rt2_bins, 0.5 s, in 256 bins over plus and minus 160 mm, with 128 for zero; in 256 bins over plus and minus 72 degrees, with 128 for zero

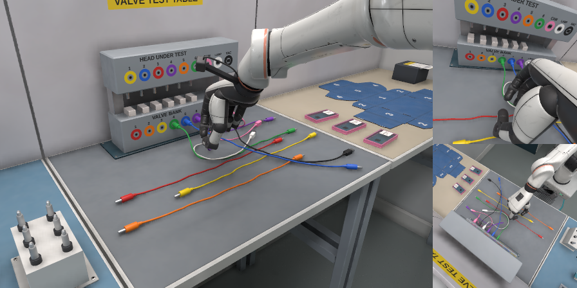R 690 -32 941, 11 28 -95, 94 -33 1, 9, tips 24 45 155, 25 89 157, 9 61 105, -14 57 94, -31 56 85. Base. Camera 37 313 1312, 77 -45 -45, -49 -87 1

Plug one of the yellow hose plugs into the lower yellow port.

0 102 147 102 142 124 164 239 128 128 128 128 128 128 128 128 128 128 128 128 128 128 128 128 128 128
